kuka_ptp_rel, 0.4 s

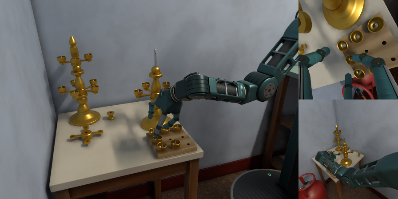R joints -7 37 70 -56 -81 -112, 648 -64 807, 21 -30 -93, -40 84 -36, 66, tips 0 -56 152, 17 10 152, -42 24 153. Torso joints 565. Base. Camera 890 656 1252, -25 -88 -41, -96 28 -3

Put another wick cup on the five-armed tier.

PTP_REL {A1 0.79, A2 0.18, A3 -2.83, A4 -0.15, A5 2.17, A6 3.80}
